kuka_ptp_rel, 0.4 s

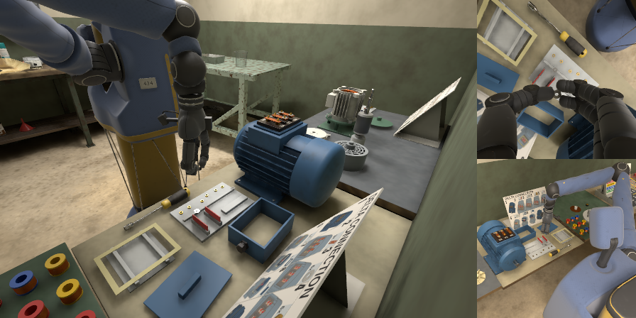R joints 126 33 -118 119 -70 21 40, 657 -143 173, 1 -2 -100, -68 73 -2, 5, tips 0 -15 158, 15 9 159, -15 16 161. Torso joints 506. Camera 1154 -418 534, -65 57 -51, 65 76 2

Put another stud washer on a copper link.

PTP_REL {A1 3.31, A2 -7.42, A3 3.36, A4 -3.97, A5 0.05, A6 7.05, A7 3.71}
GRIP(1.0)
